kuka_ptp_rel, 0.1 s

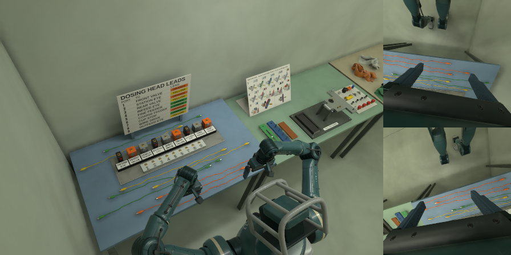R joints 107 35 -65 113 -61 115 -92, 330 -123 353, 0 0 -100, 0 100 0, 110. L joints -23 129 50 117 130 -89 51, 344 235 329, 0 0 -100, 0 100 0, 110. Torso joints 405. Base. Camera -103 478 1451, 56 -30 -77, -39 -92 7

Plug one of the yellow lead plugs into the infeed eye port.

R: PTP_REL {A1 0.06, A2 0.08, A3 0.07, A4 0.17, A5 0.12, A6 -0.02, A7 0.13}
L: PTP_REL {A1 0.14, A2 -0.04, A3 0.05, A4 0.15, A5 0.05, A6 -0.03, A7 0.13}
SET_base({forward 26.1, left 6.6, turn_left 0.86})
